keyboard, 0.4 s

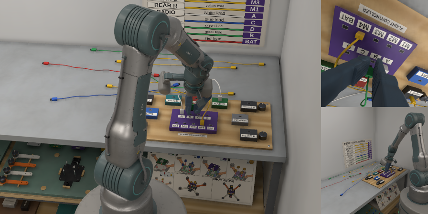R 75 1124 1297, -6 97 23, -100 -7 0, 10. Base. Camera 1964, -2 65 76, 100 3 0

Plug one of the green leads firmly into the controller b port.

> a1 f6 s1 x10
